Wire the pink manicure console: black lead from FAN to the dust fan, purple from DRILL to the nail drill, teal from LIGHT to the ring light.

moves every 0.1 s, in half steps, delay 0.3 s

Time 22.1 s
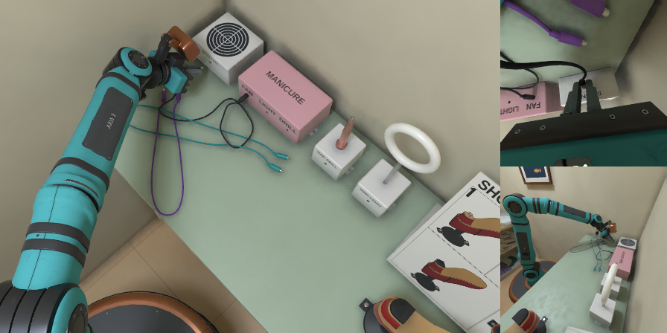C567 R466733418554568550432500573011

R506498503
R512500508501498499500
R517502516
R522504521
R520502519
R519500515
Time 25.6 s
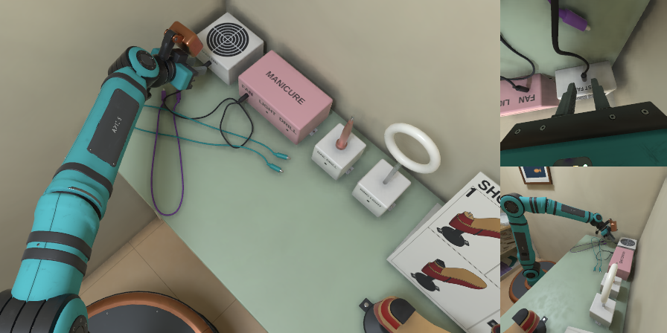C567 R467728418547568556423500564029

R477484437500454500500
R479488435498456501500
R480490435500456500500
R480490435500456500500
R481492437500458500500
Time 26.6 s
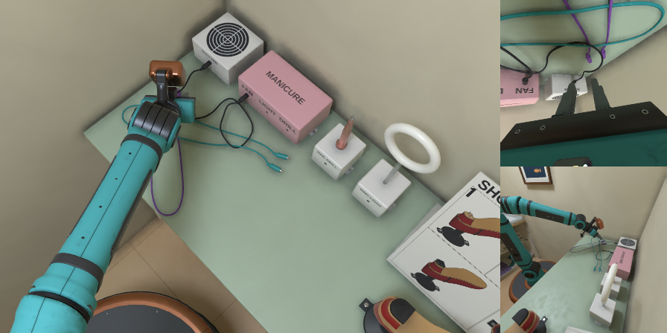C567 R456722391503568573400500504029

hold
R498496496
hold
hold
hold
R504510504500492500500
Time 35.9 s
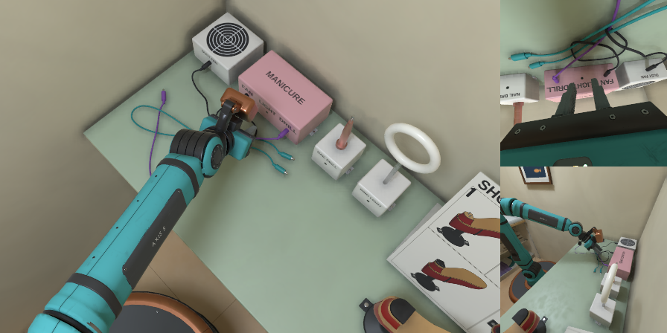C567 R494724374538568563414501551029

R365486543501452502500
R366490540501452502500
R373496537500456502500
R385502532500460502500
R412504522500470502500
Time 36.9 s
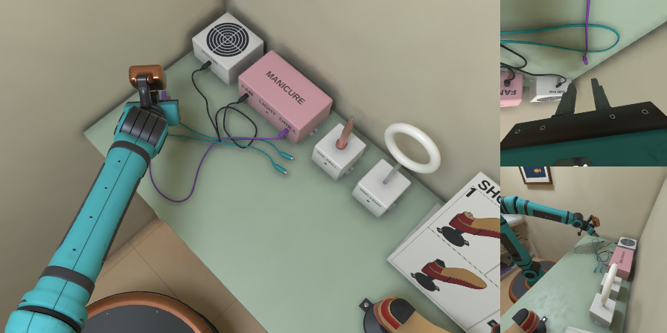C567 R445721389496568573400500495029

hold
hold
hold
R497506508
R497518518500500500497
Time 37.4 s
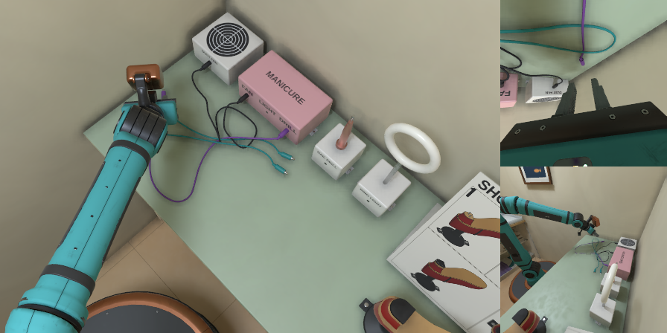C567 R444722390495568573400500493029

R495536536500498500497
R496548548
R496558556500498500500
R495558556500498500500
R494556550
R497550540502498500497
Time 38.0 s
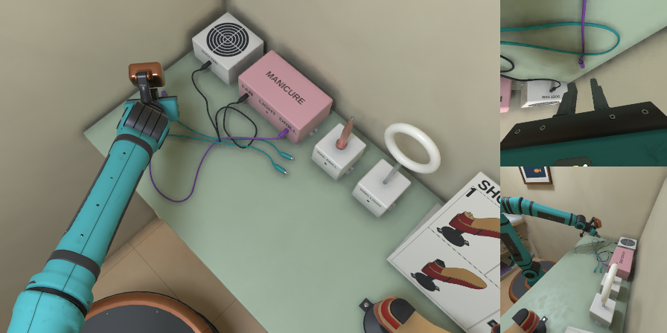C567 R444726394494568573400500492026

R498542526502498500497
R499532512
R498522502
R498512498
R498504498
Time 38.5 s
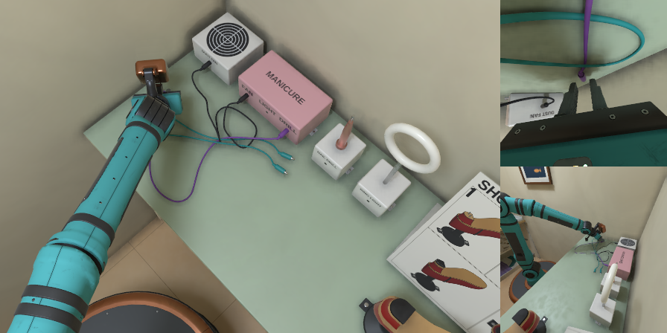C567 R443740406493568573400500491023

hold
hold
R498500498500500500477
hold
hold
hold
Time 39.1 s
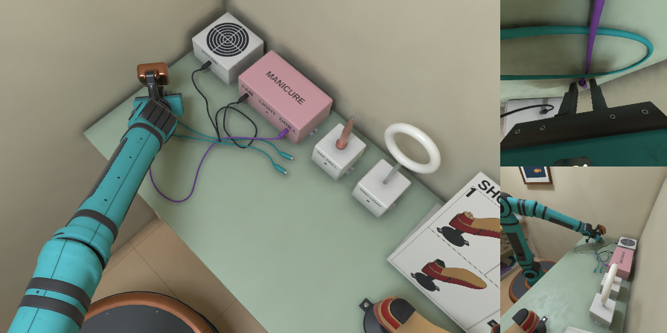C567 R443743406493568573400500490023

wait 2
R500492498
R502480496498502500500
R513458489500506500500
R526436478500512500500
R545424464500518500500
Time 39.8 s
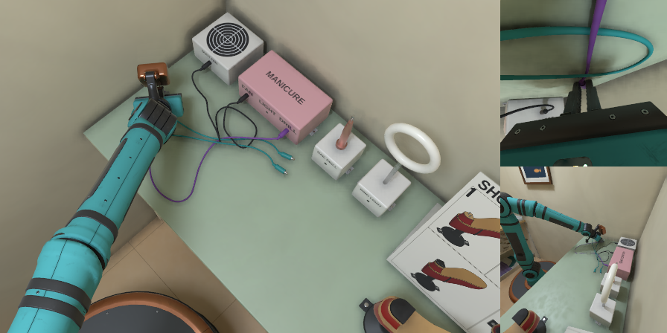C567 R443743406493568573400500490011

R565422452500524500500
R582436439500528498500
R596458430500530498500
R607478421500532498500
R613490416500532500500
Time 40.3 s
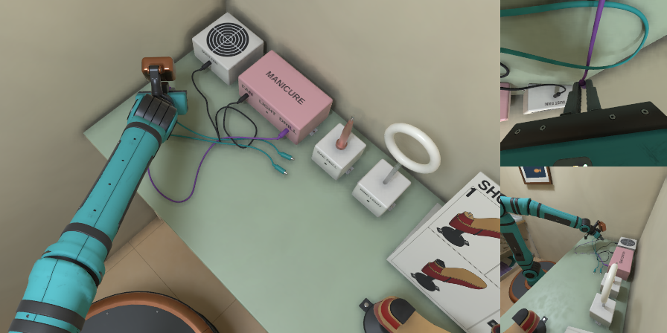C567 R449732402498568573400499498011

R616498414500532500500
R616500412500532498500
R615502412500532498500
R614500412499534498500
R616500411499534498500
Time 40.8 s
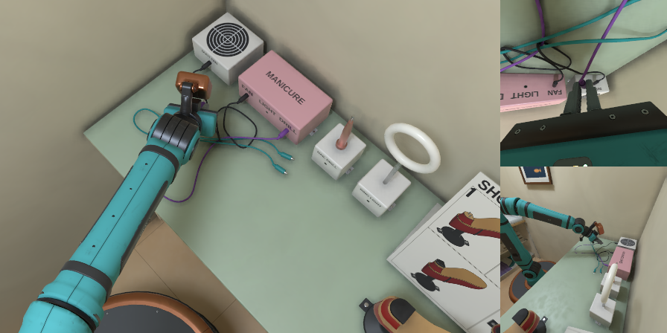C567 R473725385516568572403499523011

R616500412499532498500
R616502411499532498500
R617502412499532498500
R616506416499532498500
R616512422499532498500
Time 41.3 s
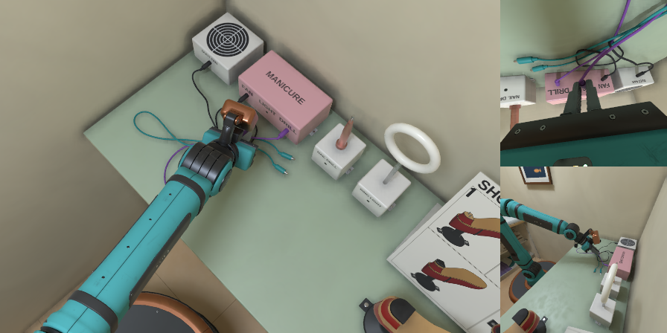C567 R496725368531568566410499543011

R609524436499530498500
R598532450499528498500
R575532468499522498500
R553526481499516499500
R528516492
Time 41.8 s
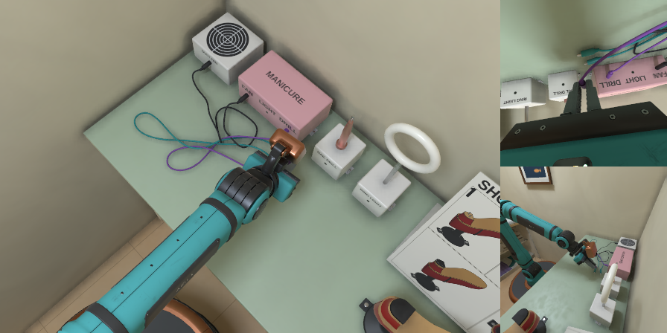C567 R524728349547568556424499565011

hold
hold
hold
R504500504
R510502510
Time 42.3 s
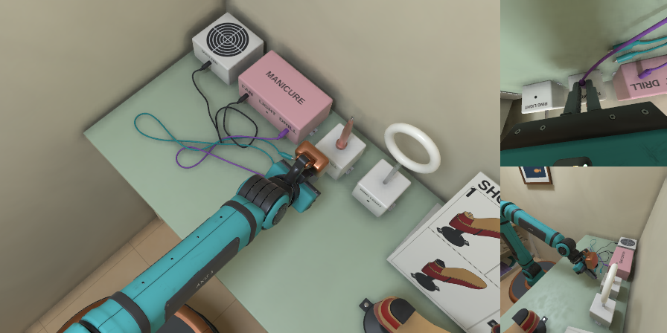C567 R535733345553568550431500573011

R519504515503500500500
R523504519
R523502519
R517498517
R515496514
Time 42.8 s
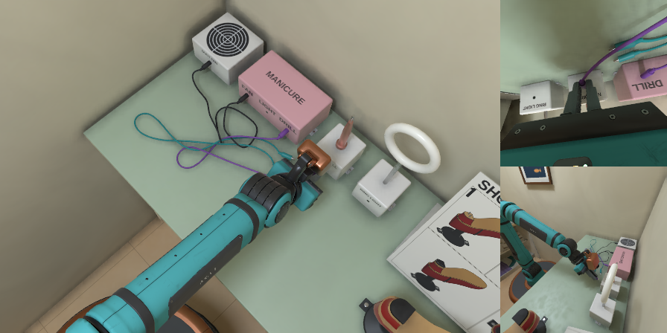C567 R537734346553568550431500573011

R513498512
R513498512
R512498511
hold
R506498506
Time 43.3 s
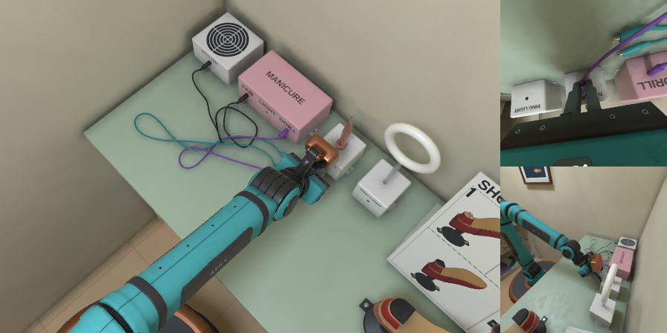C567 R540734350553568551431499573011

hold
hold
R501498501
R497498497
hold
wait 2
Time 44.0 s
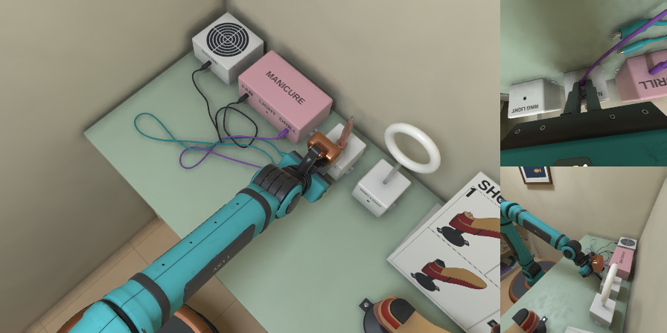C567 R541734351553568551431499573011

R498498496500500500515
hold
hold
hold
hold
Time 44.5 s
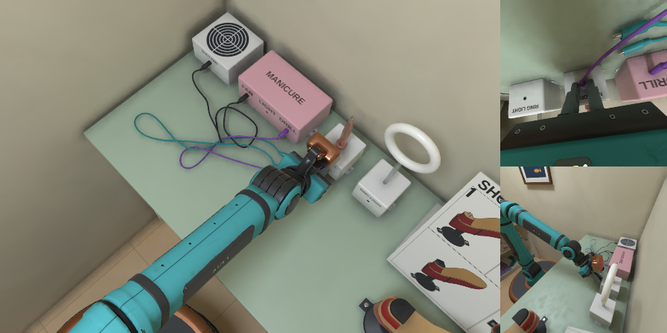C567 R541734351554567551431500573025

R499496499
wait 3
R494492494
R488484492
R480474486500506500500
R473468485500512500503
R466468487500520500500
R458470490500528500500
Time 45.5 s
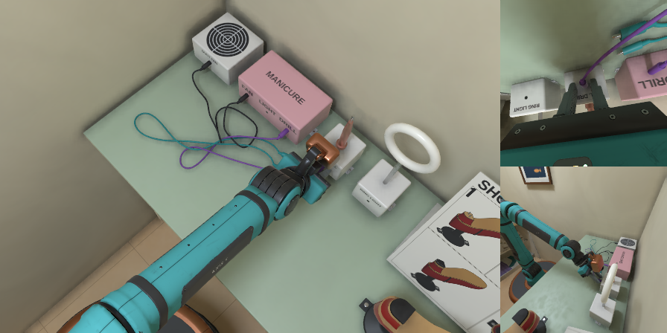C567 R541733350554567551431500573026

R454474495499536502500
R454476500497542500500
R456476504500546500500
R457480510500546500500
R459482515500546500500
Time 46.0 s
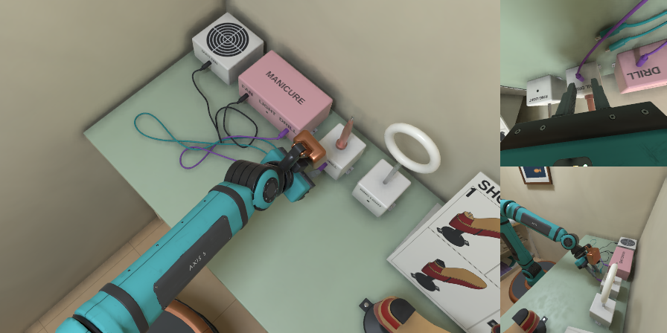C567 R533728348561568542444499583029

R461486521500546500500
R462488525500546500500
R462490527500546500500
R460492527500546500500
R459494528500546500500
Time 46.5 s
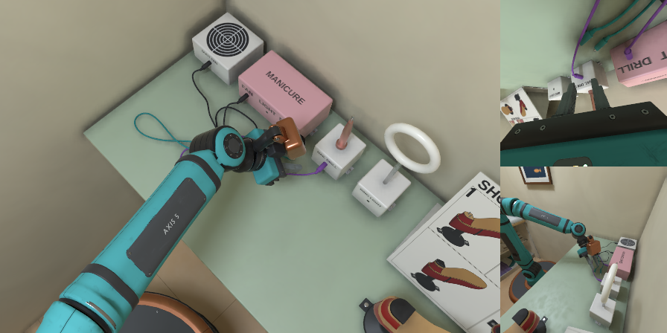C567 R524724350571568518475500597029

R457496524498546500500
R455498521498546502500
R452500519498546502500
R450502519500546502500
R453504518500542502500
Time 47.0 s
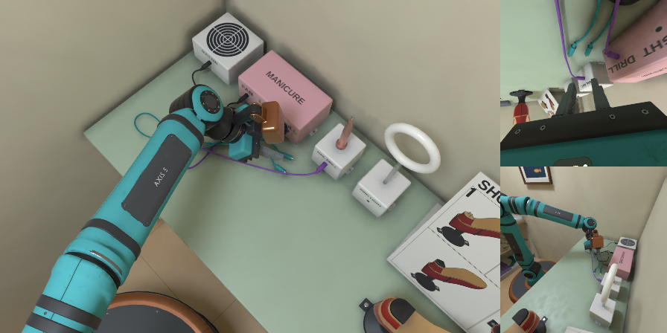C567 R515722357573568493510499599029

R458504513499538503500
R467504509499528503500
R477502506498520501500
R487500502
R494498501500506500500
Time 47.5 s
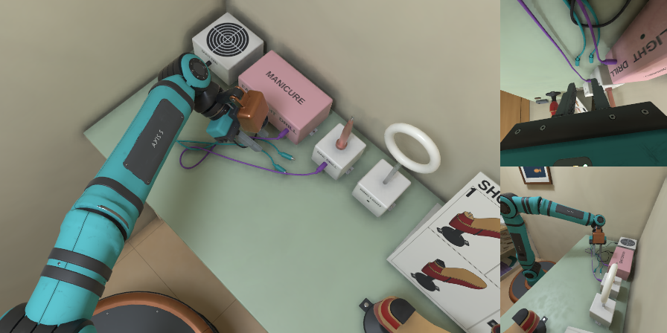C567 R506723361568568472539499592029

hold
hold
hold
R513508490500496500500
R530518485500492500495
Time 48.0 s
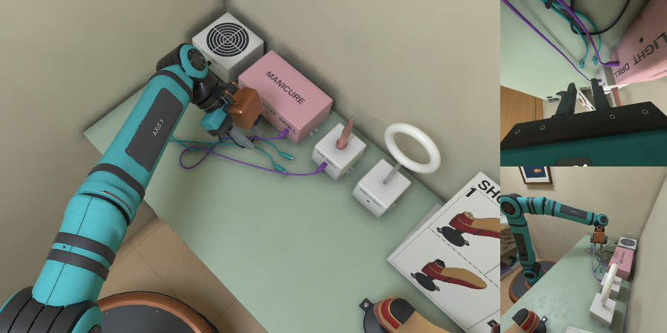C567 R502723362564568463550500587029

R554534474500486500500
R568544469500482500500
R567550469500482500500
R556550473502488499500
R539544480502492499500
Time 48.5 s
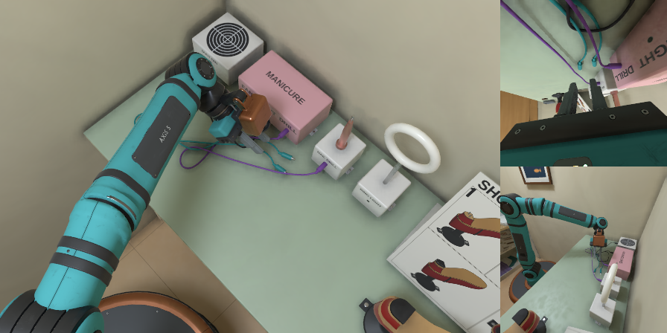C567 R509728360565568467545500589024

R523538483
R508526483
R499516481
R496514484
R495518489
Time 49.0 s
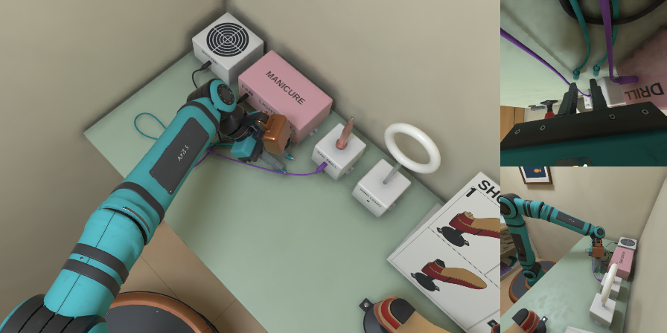C567 R519738355567568472539500592024

R498518494
R498514496
hold
hold
R498500496500500500477
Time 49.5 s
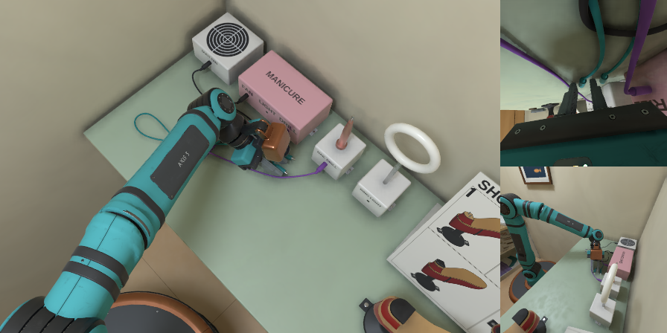C567 R518742353568568472539500592024

hold
hold
R499500498
hold
hold
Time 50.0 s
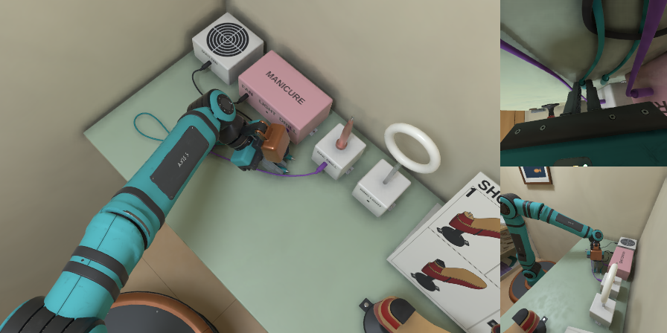C567 R518743353568568472538500592011

R499494498
R498486501501498502500
R493476505501490502500
R487466510500482500500
R479464517500470500500
R474466522502462499500
R470470526502456499500
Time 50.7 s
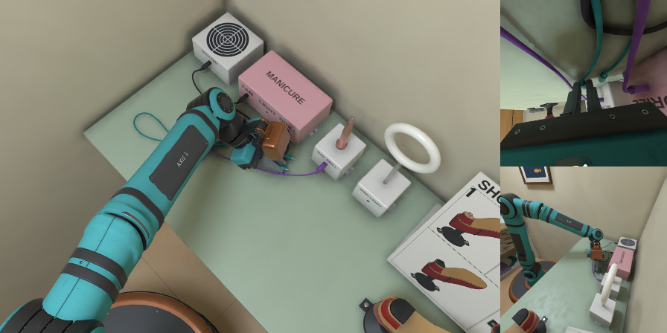C567 R518741353568568473537500593011

R468472530502454500500
R467472532500452500500
R465472532500452500500
R465472531502452500500
R464474532502452500500
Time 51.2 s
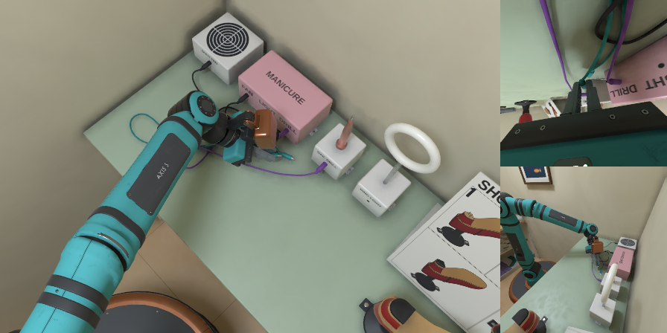C567 R512734359573568495506500600011

R470480535502452500500
R474490538502452500500
R481502540502452501500
R487508544502452501500
R489514545502452501500
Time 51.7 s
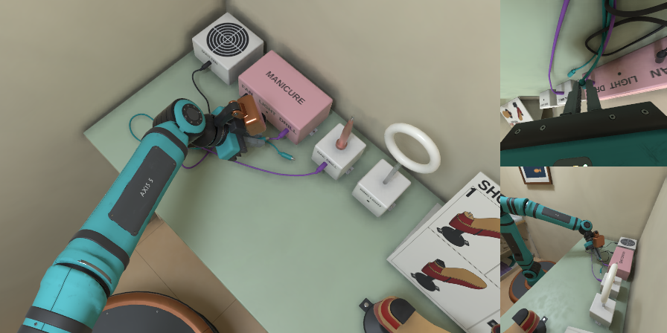C567 R505729367570568521470501596011

R490516545502456501500
R491514537502462501500
R495510528500470500500
R497504516
R498500506
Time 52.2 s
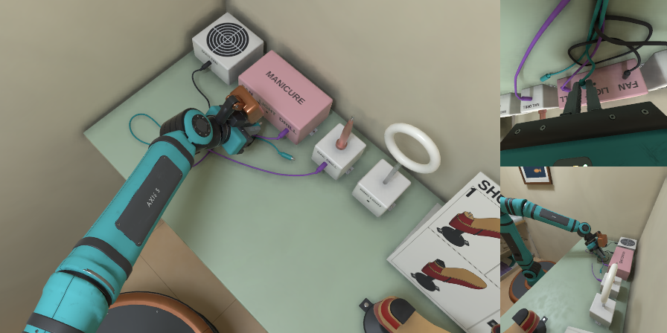C567 R502732377558568544439500579011

hold
hold
hold
R506498503
R513500510
R520502516
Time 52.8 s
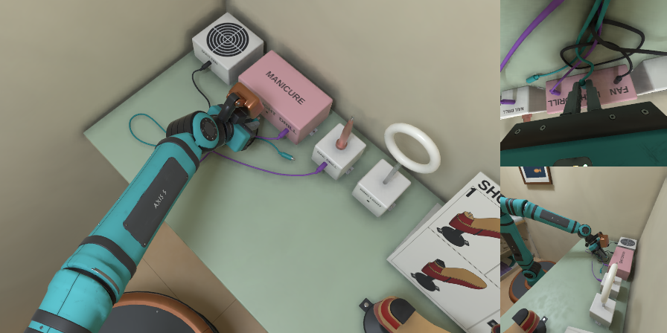C567 R501733380553568550431500573011

R522504521
R520502519
R516498515
R514496511
R514496511
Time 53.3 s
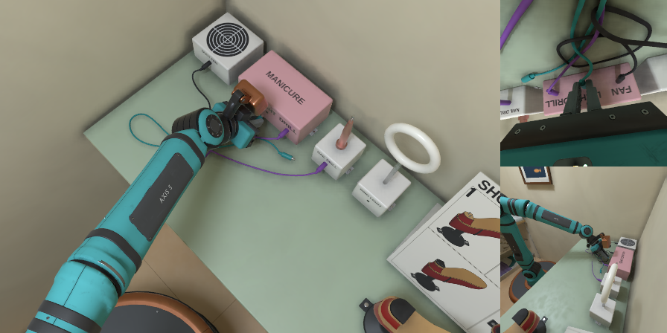C567 R505734383553568550431500573011

R513496512
R512496511
R509496508
hold
hold
